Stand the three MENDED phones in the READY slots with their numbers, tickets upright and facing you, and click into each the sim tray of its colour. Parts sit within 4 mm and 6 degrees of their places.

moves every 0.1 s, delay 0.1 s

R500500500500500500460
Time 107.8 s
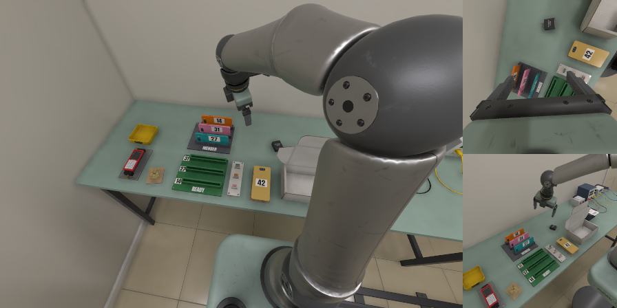C553 R509608377518595526526520406110e530523282

R499502503501506503460
R498505508502515509460
R496508514502526514460
R495511518502536519467
R494514520502540521500
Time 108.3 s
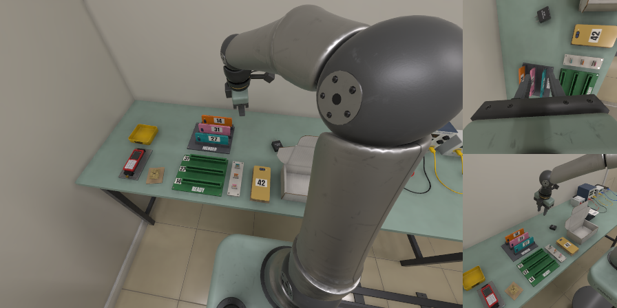C553 R508612382508597524484525404033e529525287

R495514520500541522500
R494514519498541522500
R494515519496541521500
R494516517493541520500
R495516518492541520500
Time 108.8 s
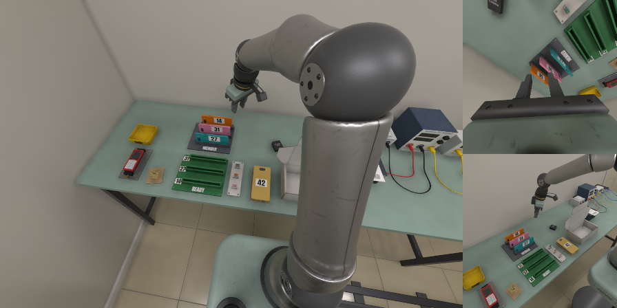C553 R505620393486597521415499448033e529530298

R495516517490541520500
R495516516488541520500
R495517516486540520500
R495517516485539519500
R495517516483539519500
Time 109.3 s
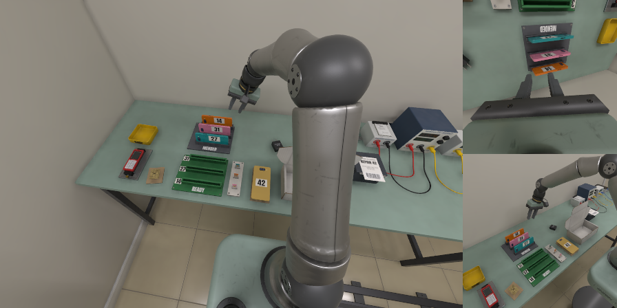C553 R502629402465592518412461527033e530537310

R495518515481538518500
R495518515479537518500
R495518514477537518500
R496518513475536517500
R496518514474535516500
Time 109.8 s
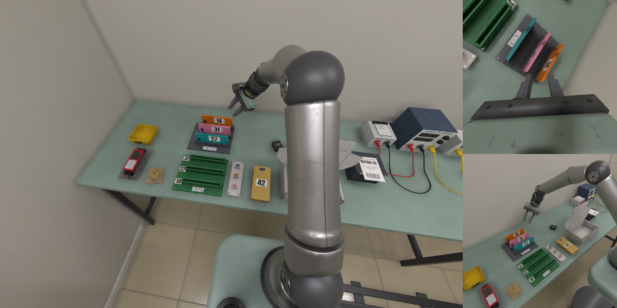C553 R499639410445583513471467590033e532548323

R496516512476530514500
R496513509479523512500
R497509507485516508500
R499506504491510505500
R500503501496505502500
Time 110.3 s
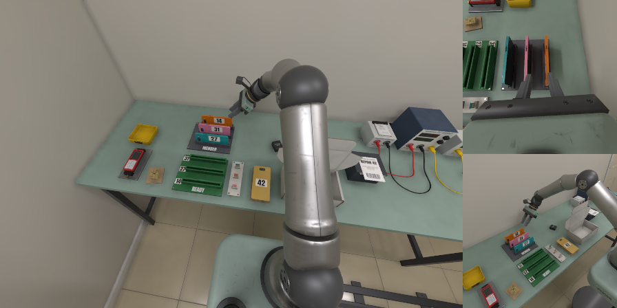C553 R498646415434575510514499599033e534557331

R500501501
R499500500500500500500
hold
hold
hold
R494504505
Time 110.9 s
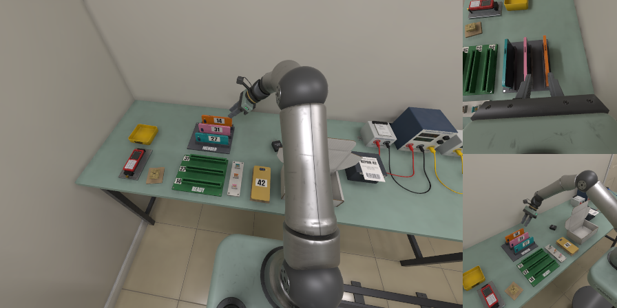C553 R498646415434574510515500599033e534558331

R488509510e491512508
R480516512500501500500e487517510
R475521512
R474524511
R476524508
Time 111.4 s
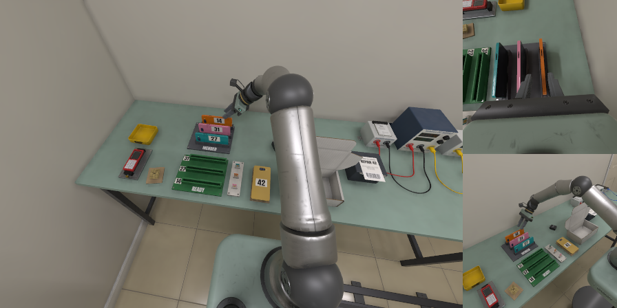C553 R488654421434574511516500599033e528567336

R482520505
R487514503
R492509501
R496505500
R499502500
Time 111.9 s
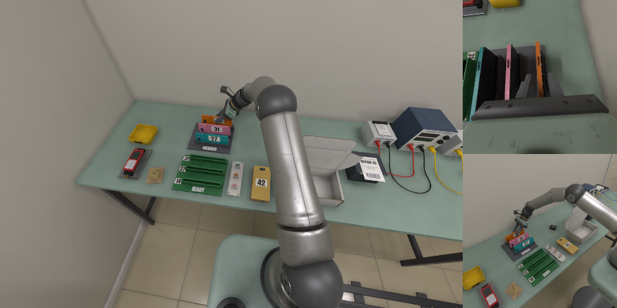C553 R480662423434574511516500599033e525573339

hold
R500500500500500500467
hold
hold
hold
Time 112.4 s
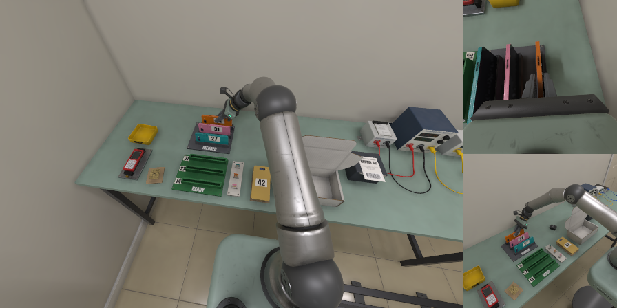C553 R480663423434574511516500599008e525573339

hold
hold
R500494500
R500487500
R500480500
R500475500
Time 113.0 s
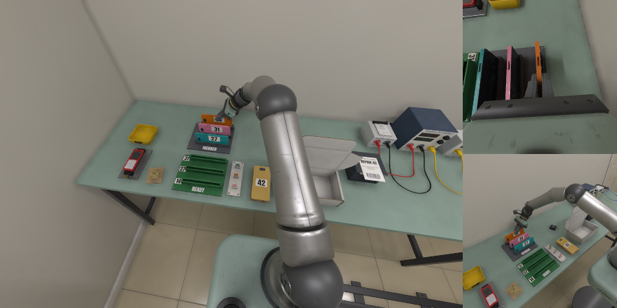C553 R480659423434574511516500599008e525570338

R500465498
R499458493
R497464478
R495475462
R493487453
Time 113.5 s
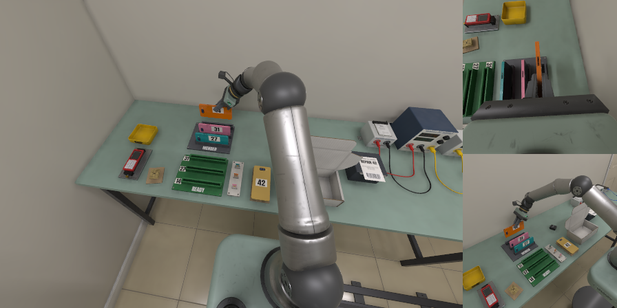C553 R479641416434574511516500599008e525554327

R493497450
R493501449e499471471
R493502449e499475472
R493504449e501478474
R493507450
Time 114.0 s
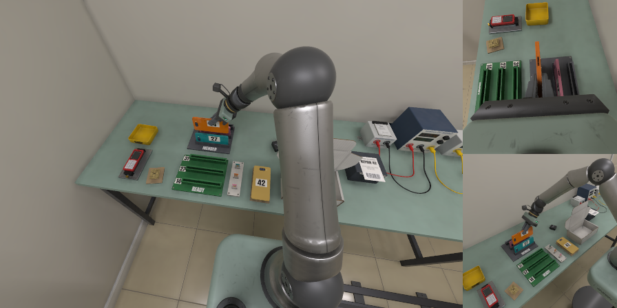C553 R475640388434574511516500599008e525538310

R493511451
R493514451
R494515451
R494515451
R494515453
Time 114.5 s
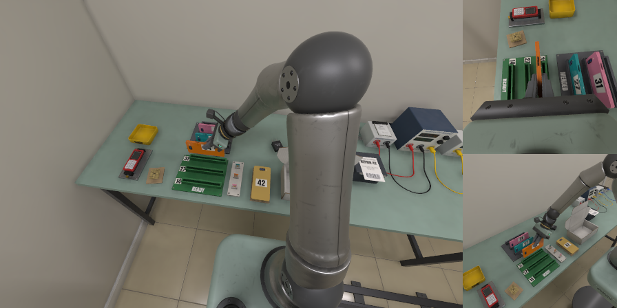C553 R470647360434574511516500599008e526531300

R494514456500499500500
R495512463
R496510471
R497507479
R498503487
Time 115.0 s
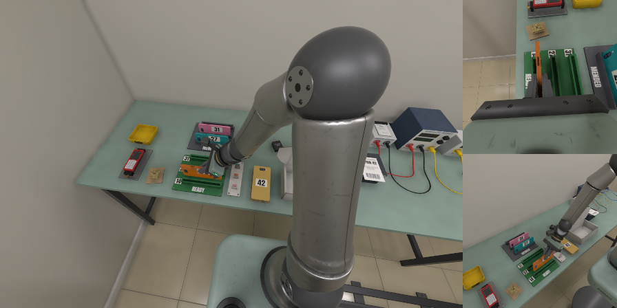C553 R467654340434574511516500599008e525530297

R499501495
R500500499
hold
hold
hold
R499501502
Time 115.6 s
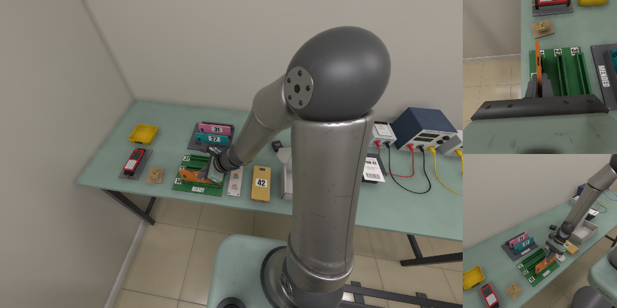C553 R467655337434574511515500599008e525529297

R498502503
R498504502
R498505501500501500500
R499506501
R500508500
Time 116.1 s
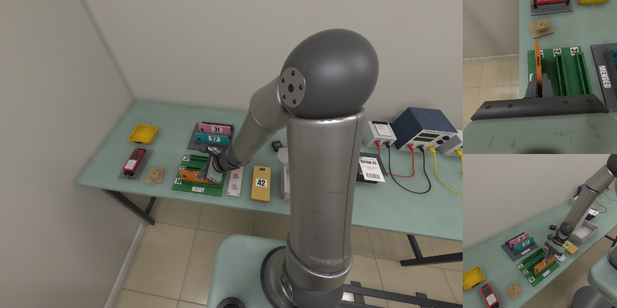C553 R466657339434574511516500599008e524531300

R501510500
R501511500
R500509500
R500506500
R500504500
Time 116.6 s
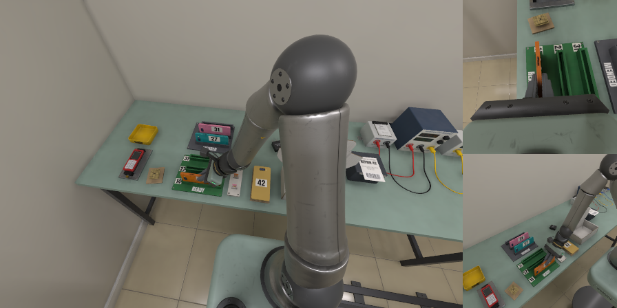C553 R466662339434574511516500599008e523534304

hold
hold
R500500500500500500525
hold
hold
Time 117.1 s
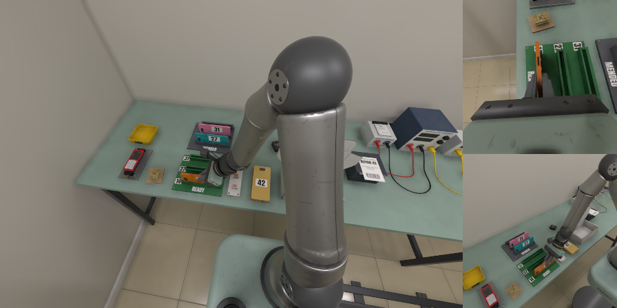C553 R466663339434574511516500599033e522535305

hold
hold
hold
R503493499
R505485499
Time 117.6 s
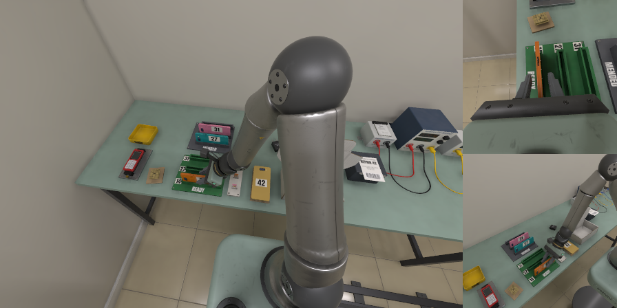C553 R466662338434574511516500599033e523534303

R508478499
R510474501
R512475511
R514480525
R514489537499500499500
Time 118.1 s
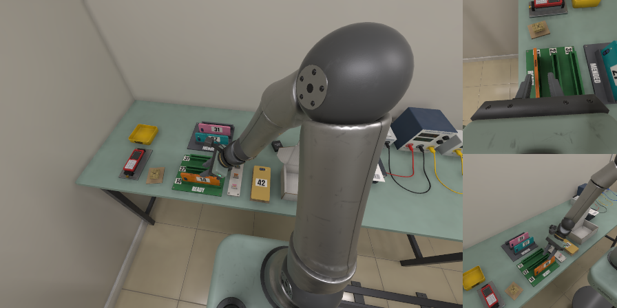C553 R472649344434574511516500599033e529528294

R513496542499500498500
R513500545500500498500e496511519
R514499545500500498500
R513499545
R514499545500500499500
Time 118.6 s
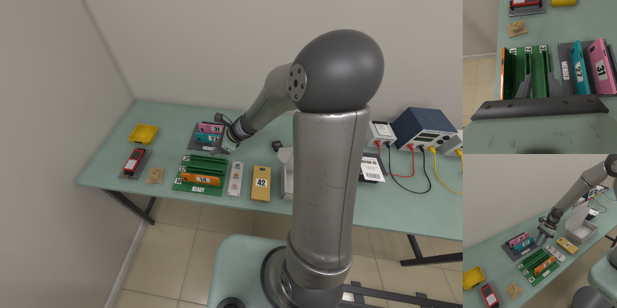C553 R480647368437577510516500599033e528534305

R513499543500500498500
R511499539
R509500532500500499500
R508500525500500499500
R505499517
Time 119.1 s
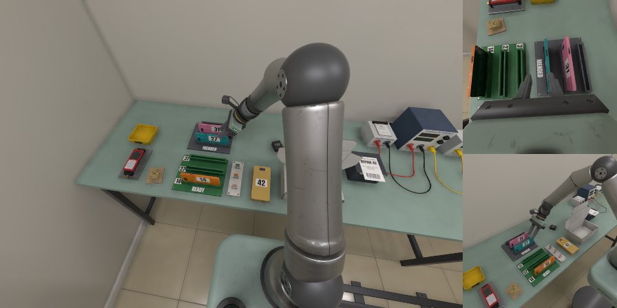C553 R487647388439579509516501599033e528541315

R503499510
R501500504
R500500501
hold
hold
R493508501
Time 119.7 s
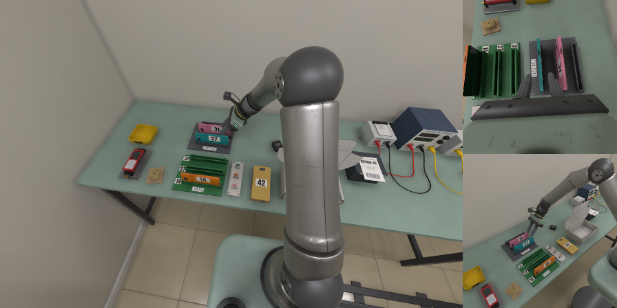C553 R487647391439579509516500599033e528542316

R486518502
R480526503
R478528503
R481524503
R487518502
